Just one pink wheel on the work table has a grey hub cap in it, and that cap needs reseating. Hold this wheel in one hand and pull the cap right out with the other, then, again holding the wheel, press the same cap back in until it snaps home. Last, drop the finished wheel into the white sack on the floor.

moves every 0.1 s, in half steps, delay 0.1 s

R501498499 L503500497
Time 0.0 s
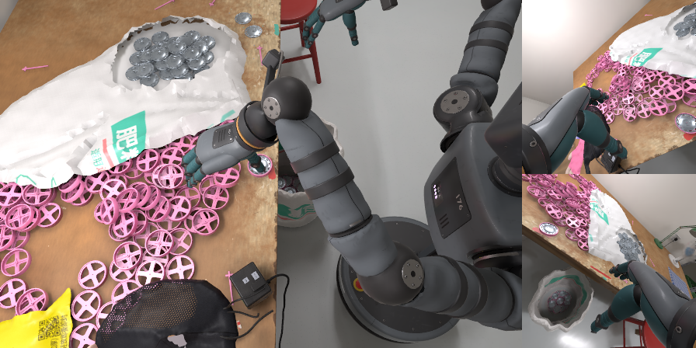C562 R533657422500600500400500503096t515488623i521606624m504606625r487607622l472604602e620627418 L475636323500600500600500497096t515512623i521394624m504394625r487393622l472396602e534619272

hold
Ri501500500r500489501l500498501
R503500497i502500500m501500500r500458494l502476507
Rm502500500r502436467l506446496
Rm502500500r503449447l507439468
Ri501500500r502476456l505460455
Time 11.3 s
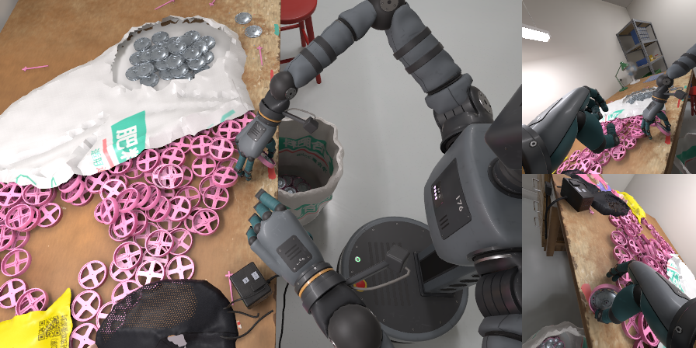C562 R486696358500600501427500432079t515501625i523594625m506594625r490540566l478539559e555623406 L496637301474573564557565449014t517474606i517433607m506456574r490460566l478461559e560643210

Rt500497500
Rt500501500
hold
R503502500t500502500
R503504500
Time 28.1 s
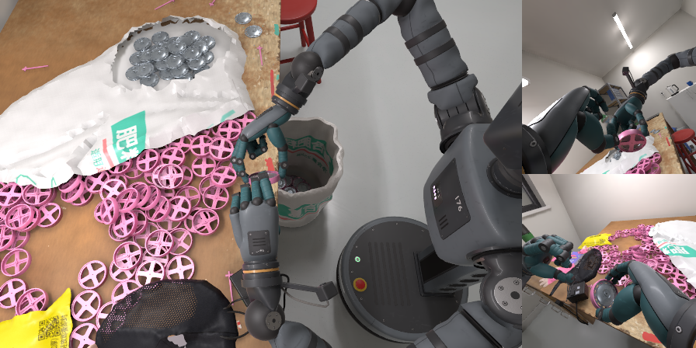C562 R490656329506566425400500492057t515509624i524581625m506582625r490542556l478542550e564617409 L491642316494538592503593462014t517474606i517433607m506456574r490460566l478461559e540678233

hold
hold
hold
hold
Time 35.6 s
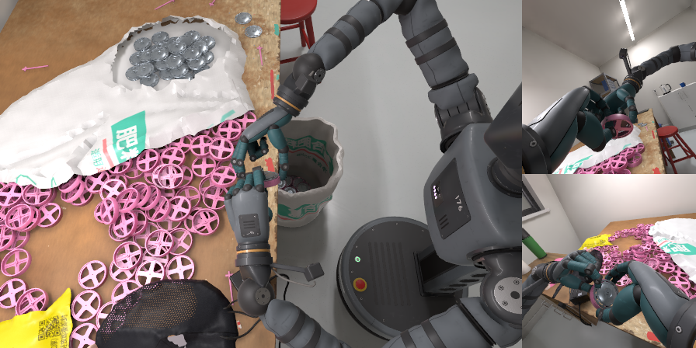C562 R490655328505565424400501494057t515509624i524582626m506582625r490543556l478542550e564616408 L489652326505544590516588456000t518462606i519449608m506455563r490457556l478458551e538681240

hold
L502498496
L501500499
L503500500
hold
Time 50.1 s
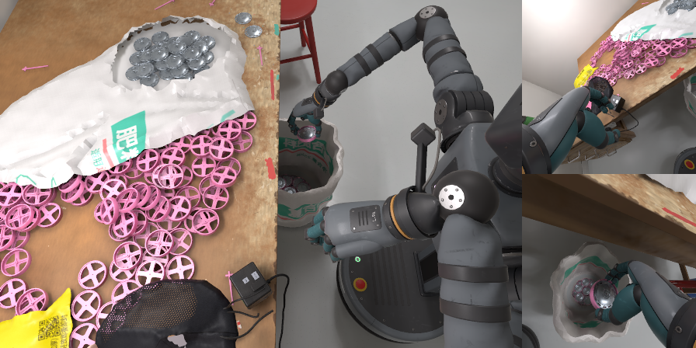C562 R521737408515597480410522539057t516509624i524581625m507581625r490543556l478542550e593653428 L523641292500600500600500496042t515482624i523425625m506425625r490460566l478461560e552617227

R498602515509504498500
R495602515507502499500
R494600517509502498500
R494600517509504498500
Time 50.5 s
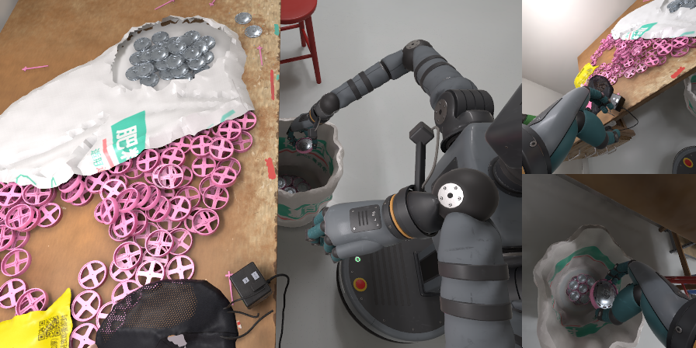C562 R520763412518597486412522542057t516509624i524581625m507581625r490543556l478542550e592680423 L523641292500600500600500497042t515482624i523425625m506425625r490460566l478461560e552617228

R494592514507504499500
R492580512507502499500
R494564511506502500500
R494546508504502502500
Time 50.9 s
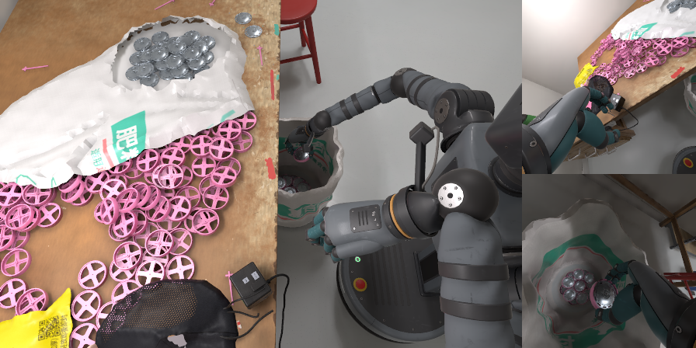C562 R519782415519598489414522545057t516509624i524581625m507581625r490543556l478542550e588693415 L523641292500600500600500497042t515482624i523425625m506425625r490460566l478461560e552617228

R498526504 L503500497
R500508500503500500500
hold
hold
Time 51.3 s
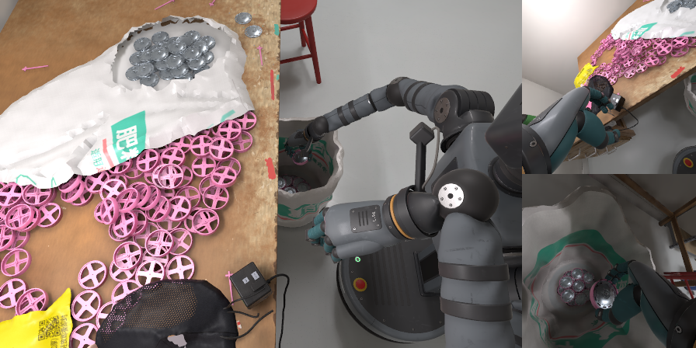C562 R518786416519598491414521546057t516509624i524581625m507581625r490543556l478542550e586696413 L523641291500600500600500497042t515482624i523425625m506425625r490460566l478461560e552617228

hold
hold
L500500497
L500502497
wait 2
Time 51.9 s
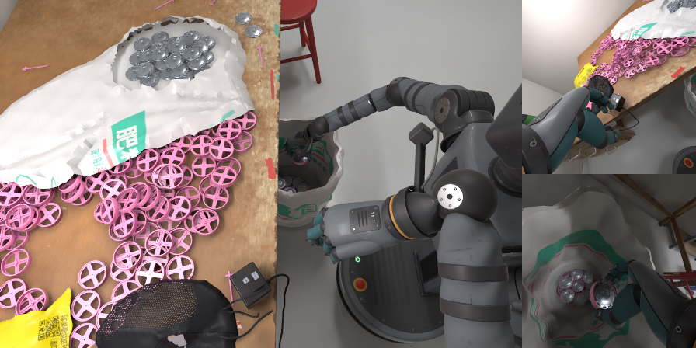C562 R518786416519598491414521546057t516509624i524581625m507581625r490543556l478542550e586696413 L523641291500600500600500497042t515482624i523425625m506425625r490460566l478461560e552617227

hold
R500502500 L502502496
R500510500e494510503 L502512496e500514500
R501522499e497522503 L501524499e500526503
R501532499e499536501 L501534499e499536501
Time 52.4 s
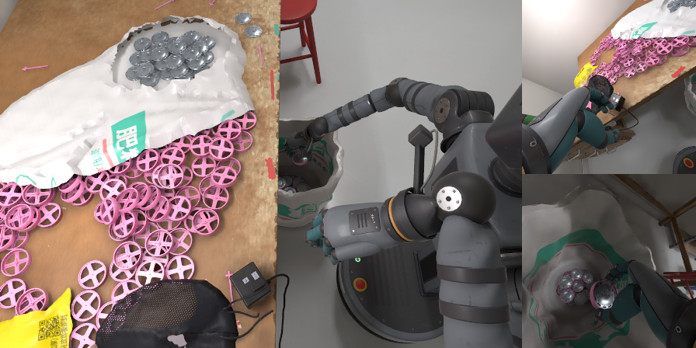C562 R518787416519598491414521546057t516509624i524581625m507581625r490543556l478542550e586696413 L523643291500600500600500497042t515482624i523425625m506425625r490460566l478461560e552618227

R500542500e497542497 L501544499e499542499
R500548500e495546494 L503550497e499544499
R500546497e495546494 L503546497e499542499
R501538499e499540499 L501538499e499540501
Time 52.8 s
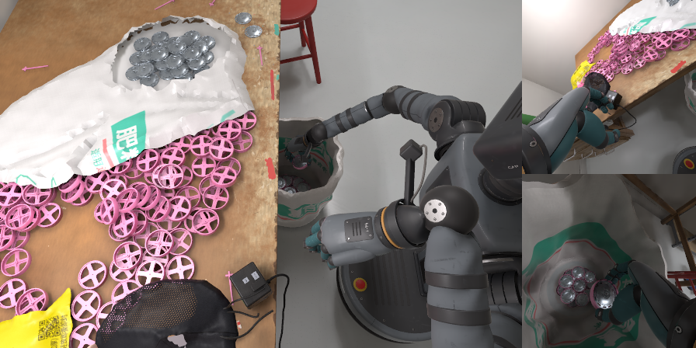C562 R518798416519598491414521546057t516509624i524581625m507581625r490543556l478542550e585708412 L523654291500600500600500497042t515482624i523425625m506425625r490460566l478461560e552629227

R500534500e500538500 L501536499e499538501
R501536501e499540499 L503538497e499540501
R501536499e500540500 L503538497e499540501
R501536499e499540501 L501538499e499540501
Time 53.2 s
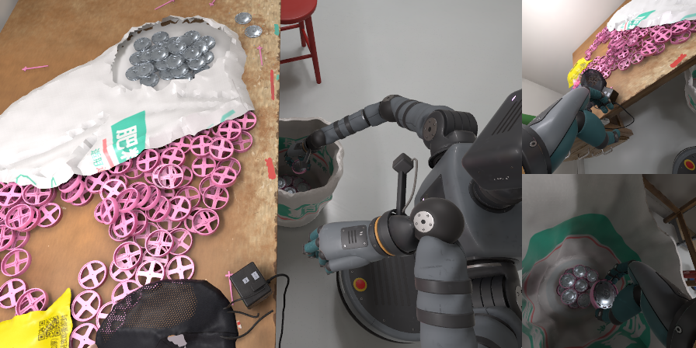C562 R518807416519598491414521546057t516509624i524581625m507581625r490543556l478542550e586717412 L523662291500600500600500497042t515482624i523425625m506425625r490460566l478461560e552638227

R500538500e497540500 L501538499e499540501
R500540500e499542499 L501540499e500540500
R501538499e499542499 L501540499e500540500
R501536499e500540500 L503538497e499540501
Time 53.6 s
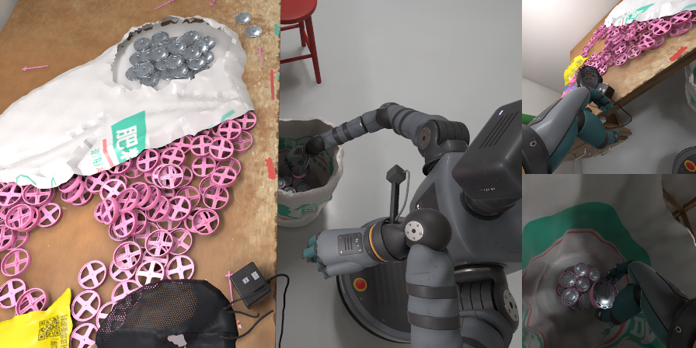C562 R518815416519598491414521546057t516509624i524581625m507581625r490543556l478542550e585723412 L523670291500600500600500497042t515482624i523425625m506425625r490460566l478461560e552645227

R500536500e499540499 L503538497e499540501
R500538500e499540499 L501538499e499540501
R501538499e499540501 L501538499e499540501
R501536499e499540501 L501538499e499540501
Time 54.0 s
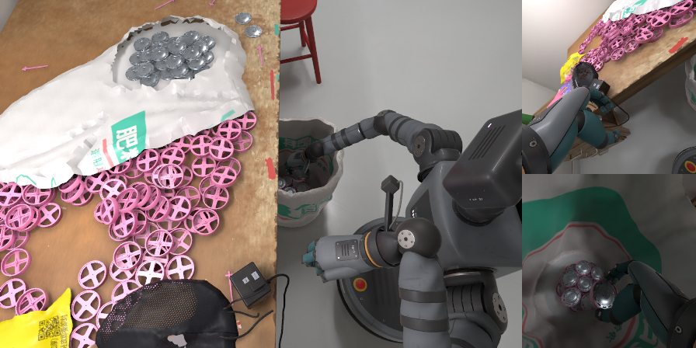C562 R518823416519598491414521546057t516509624i524581625m507581625r490543556l478542550e585732412 L523679291500600500600500497042t515482624i523425625m506425625r490460566l478461560e552654227

R500532500e500536503 L501534499e500538503
R500524500e503530506 L501524499e500532503
R500512500e501518504 L501512499e500518503
hold
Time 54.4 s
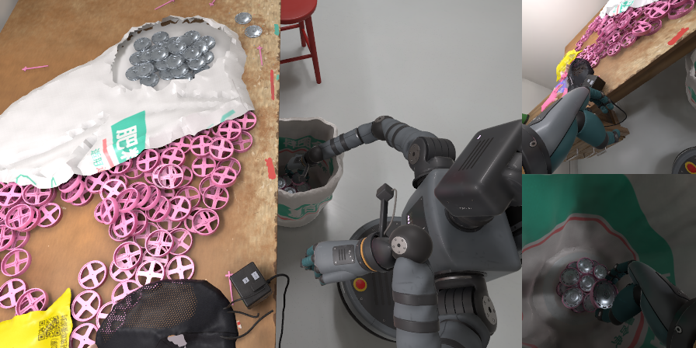C562 R518831416519598491414521546057t516509624i524581625m507581625r490543556l478542550e586741413 L523687291500600500600500497042t515482624i523425625m506425625r490460566l478461560e553663228

hold
hold
hold
hold
Rt501518498i499492499m500491498
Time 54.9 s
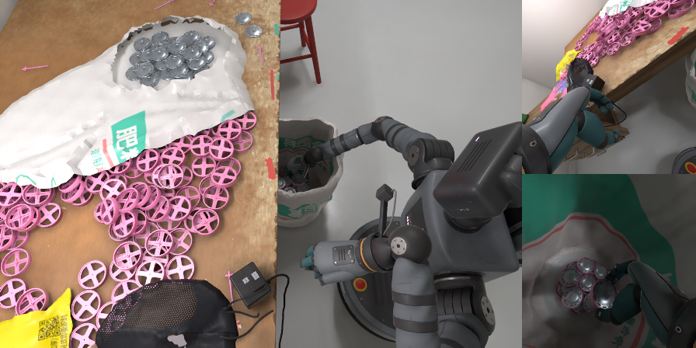C562 R518831416519598491414521546057t516509624i524581625m507581625r490543556l478542550e586741413 L523687291500600500600500497042t515482624i523425625m506425625r490460566l478461560e552662227

Rt500499500i500499500m500499500
R501498499i500501500m500501500
Rt500499500i500502500m500502500
R500498500t500499500i500503500m500503500
Rt500498500i500503500m500503500
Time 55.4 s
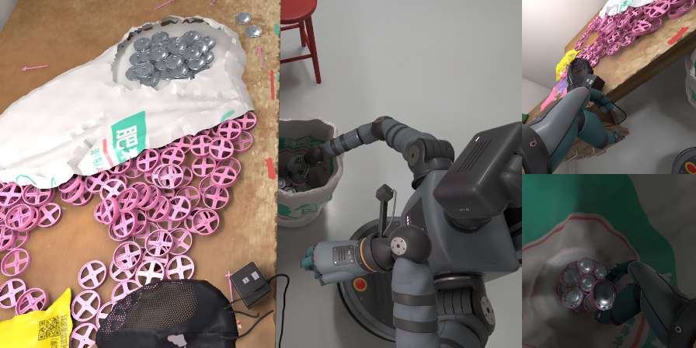C562 R519831416519598491414521546062t516506624i524583625m507583625r490543556l478542550e586741413 L523687291500600500600500497042t515482624i523425625m506425625r490460566l478461560e552663227

Rt500494500i500508500m500508500r500498503l500498503
Rt500493500i499509500m500509500r500497504l500499503
Rt499495500r500498507l501498506
Rl500499504
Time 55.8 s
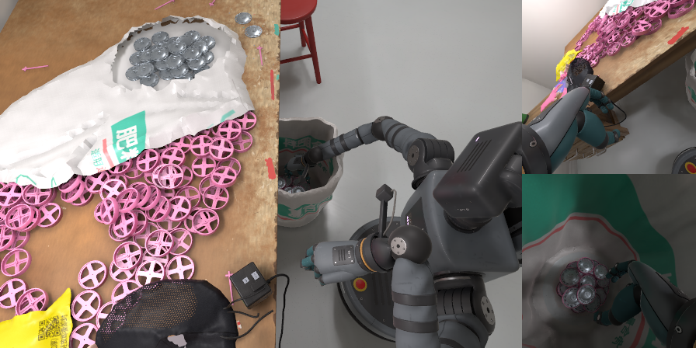C562 R518831416519598491414521546074t516501624i524591625m507590625r490541558l478541553e586741413 L523687291500600500600500497042t515482624i523425625m506425625r490460566l478461560e552663227

Ri500501500r500499503
Rt500501500r500500502l500500502
Rr500500502
Rr500500502l501500502
Rr500500502
hold
